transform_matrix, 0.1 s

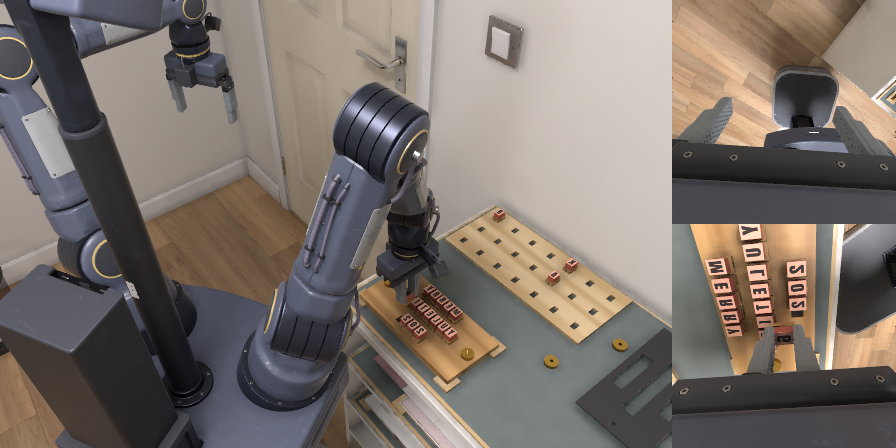R 300 -279 88, 0 -1 -100, -87 50 -1, 19. L 404 186 332, 0 0 -100, 0 -100 0, 110. Base. Camera -423 -508 984, 65 33 -68, 41 -91 -5
right matrix: -0.499 -0.867 0.003 0.300 -0.867 0.499 -0.009 -0.279 0.006 -0.007 -1.000 0.088; gripper: 0.019
left matrix: 1.000 0.000 -0.002 0.404 0.000 -1.000 0.000 0.186 -0.002 0.000 -1.000 0.332; gripper: 0.110
base: 0.000 0.000 0.000

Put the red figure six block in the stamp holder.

right matrix: -0.500 -0.866 -0.001 0.284 -0.866 0.500 -0.004 -0.271 0.004 -0.001 -1.000 0.070; gripper: 0.000
left matrix: 1.000 0.000 -0.001 0.405 0.000 -1.000 0.001 0.186 -0.001 -0.001 -1.000 0.332
